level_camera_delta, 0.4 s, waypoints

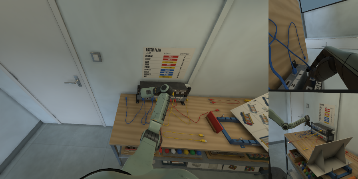R 91 616 627, -8 70 71, -99 0 -11, 0, tips 20 44 149, 22 65 151, 8 52 89, -14 48 80. Base. Head -43 41. Camera 782, 0 66 75, 100 0 0

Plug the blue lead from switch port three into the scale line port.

R501500503500501500501t500507498i501491497m500500498r500500498 B500500500 E500500
